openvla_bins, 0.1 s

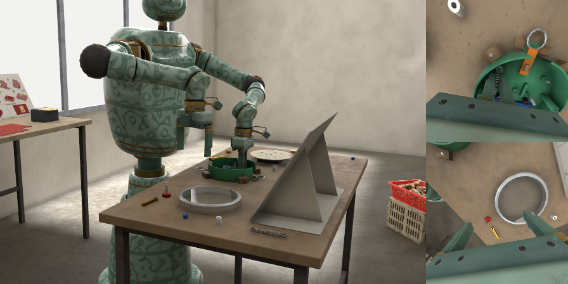R -60 23 1373, -3 98 21, 72 17 -67, 110. L 111 96 1678, -2 98 20, -41 18 -90, 12. Base. Camera 458, 2 -98 -21

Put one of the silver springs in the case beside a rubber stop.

128 128 128 128 128 128 162 128 128 128 128 128 128 63 128 128 128
